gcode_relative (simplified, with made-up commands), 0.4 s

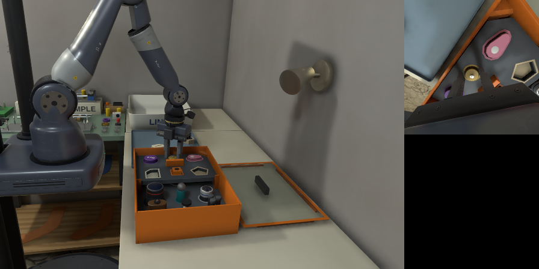R 408 67 84, -1 0 -100, 82 -57 0, 36. Base. Camera 269 -869 533, 23 90 -36, 97 -22 7

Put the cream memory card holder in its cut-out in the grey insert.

G91 G1 X0.6 Y0.6 Z6.3 A0.0 B0.0 C0.0 S40.7
